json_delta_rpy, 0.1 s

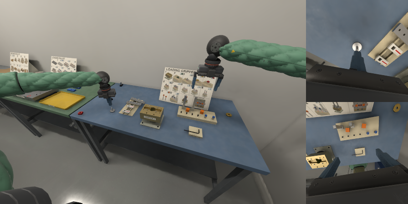R 725 -144 271, 0 0 -100, 0 -100 0, 110. L 687 486 76, 0 0 -100, 30 -95 0, 0. Base. Camera 148 23 545, 79 18 -58, 23 -97 0

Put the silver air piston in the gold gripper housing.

{"left": {"position": {"x": -0.4, "y": -1.2, "z": 0.1}, "grip": 0.01}}
